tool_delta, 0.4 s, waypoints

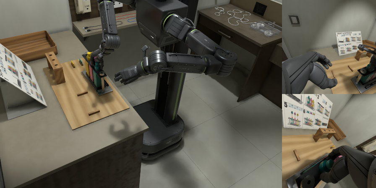R -204 733 1050, 0 100 0, -81 0 59, 39, tips 12 13 105, 20 64 105, 6 64 106, -8 34 51, -18 34 46. L -56 638 836, -34 76 56, 85 0 52, 36, tips 12 -15 104, 20 -63 106, 5 -63 106, -9 -34 56, -18 -33 50. Base. Camera 1698, 3 66 75, 100 -4 0

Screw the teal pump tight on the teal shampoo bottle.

R499500498501500417505t500498500i500503500m500503500r500500503l500500502 L501500500501499501500t500501501m500499500l500500500 B500500500
